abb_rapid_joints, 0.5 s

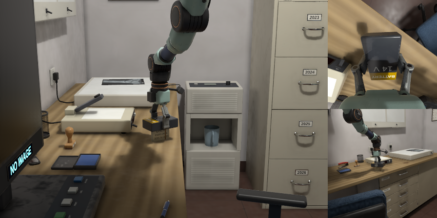R joints 82 23 39 0 -62 -101, 57 -417 67, 0 0 -100, -32 95 0, 69. Torso joints 527. Base. Camera 435 1120 521, -24 -94 -24, -97 25 0
MoveAbsJ [82.1,22.8,39.0,-0.3,-61.8,-100.6], vmax, fine, tool0;
g_MoveTo 69.5;
Set_torso [527.1];
Set_base [0.0,0.0,0.0];

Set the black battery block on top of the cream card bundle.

MoveAbsJ [82.1,23.1,38.0,-0.4,-61.1,-101.0], vmax, fine, tool0;
g_MoveTo 94.8;
